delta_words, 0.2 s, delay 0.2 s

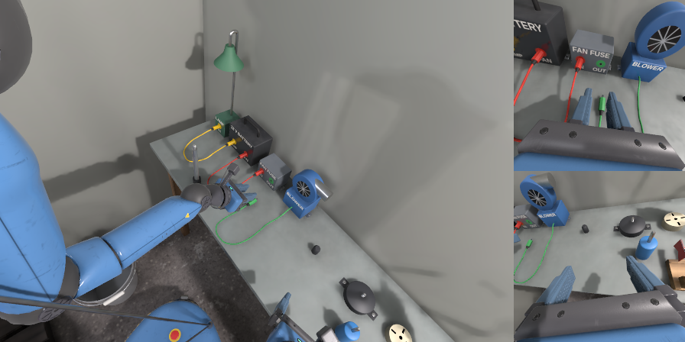R 194 624 94, 45 64 63, 78 6 -62, 94. L 66 671 448, 64 57 51, 63 0 -78, 29. Camera 1554, 11 77 62, 99 -14 0

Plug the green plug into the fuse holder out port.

R right 0 tipaway 0 L left 19 down 17 near 31 tipaway 0
